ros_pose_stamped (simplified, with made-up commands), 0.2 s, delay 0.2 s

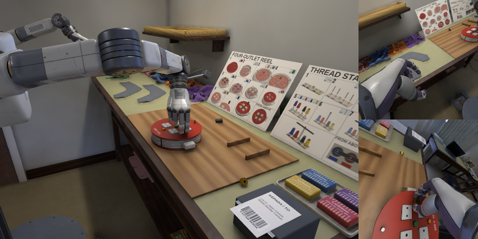R 573 -339 871, 1 0 -100, -50 -87 0, 14, tips 14 31 124, 23 59 126, 6 60 125, -10 43 56, -22 41 51. L 422 359 1030, -10 -36 -93, -97 23 2, 27, tips 15 -14 124, 21 -77 125, 6 -34 76, -9 -32 67, -20 -34 61. Base. Camera 162 -966 1225, 49 78 -39, 85 -53 0
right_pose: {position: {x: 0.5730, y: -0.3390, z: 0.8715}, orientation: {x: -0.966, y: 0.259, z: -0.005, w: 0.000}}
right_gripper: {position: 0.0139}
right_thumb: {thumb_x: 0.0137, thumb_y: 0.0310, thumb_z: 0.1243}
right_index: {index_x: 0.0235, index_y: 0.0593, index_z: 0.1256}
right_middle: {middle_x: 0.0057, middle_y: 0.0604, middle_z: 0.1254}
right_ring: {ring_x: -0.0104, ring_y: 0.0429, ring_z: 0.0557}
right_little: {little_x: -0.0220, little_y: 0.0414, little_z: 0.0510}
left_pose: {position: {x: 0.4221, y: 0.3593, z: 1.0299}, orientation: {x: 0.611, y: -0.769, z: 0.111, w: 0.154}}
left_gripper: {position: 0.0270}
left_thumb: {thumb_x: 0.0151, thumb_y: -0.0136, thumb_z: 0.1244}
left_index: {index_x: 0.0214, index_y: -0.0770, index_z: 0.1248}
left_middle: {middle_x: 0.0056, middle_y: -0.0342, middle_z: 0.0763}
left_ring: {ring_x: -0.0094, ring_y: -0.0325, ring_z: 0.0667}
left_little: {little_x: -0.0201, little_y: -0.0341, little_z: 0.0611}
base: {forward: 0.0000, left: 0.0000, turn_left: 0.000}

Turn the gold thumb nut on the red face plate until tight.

right_pose: {position: {x: 0.5734, y: -0.3379, z: 0.8713}, orientation: {x: -0.942, y: 0.334, z: -0.001, w: 0.001}}
right_gripper: {position: 0.0000}
right_thumb: {thumb_x: 0.0187, thumb_y: 0.0460, thumb_z: 0.1193}
right_index: {index_x: 0.0220, index_y: 0.0510, index_z: 0.1229}
right_middle: {middle_x: 0.0054, middle_y: 0.0537, middle_z: 0.1222}
right_ring: {ring_x: -0.0107, ring_y: 0.0432, ring_z: 0.0555}
right_little: {little_x: -0.0216, little_y: 0.0413, little_z: 0.0510}
left_pose: {position: {x: 0.4221, y: 0.3596, z: 1.0298}, orientation: {x: 0.611, y: -0.769, z: 0.112, w: 0.155}}
left_gripper: {position: 0.0269}
left_thumb: {thumb_x: 0.0153, thumb_y: -0.0136, thumb_z: 0.1244}
left_index: {index_x: 0.0214, index_y: -0.0768, index_z: 0.1248}
left_middle: {middle_x: 0.0056, middle_y: -0.0339, middle_z: 0.0765}
left_ring: {ring_x: -0.0089, ring_y: -0.0323, ring_z: 0.0672}
left_little: {little_x: -0.0188, little_y: -0.0338, little_z: 0.0617}
